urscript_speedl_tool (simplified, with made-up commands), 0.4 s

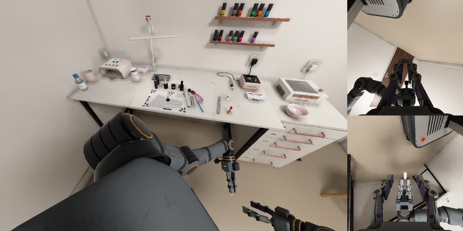R 358 690 37, -51 75 43, -86 -41 -31, 60. L 312 722 118, 5 52 -85, 86 41 30, 10. Camera 1280, 0 75 67, 100 0 0

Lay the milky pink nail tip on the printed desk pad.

right: speedl(in_tool([-0.046, 0.038, -0.069, 0.00, 0.00, 0.00]), a=5)
right: rq_move(112)
left: speedl(in_tool([-0.070, -0.038, -0.050, 0.00, 0.00, 0.00]), a=5)
left: rq_move(237)
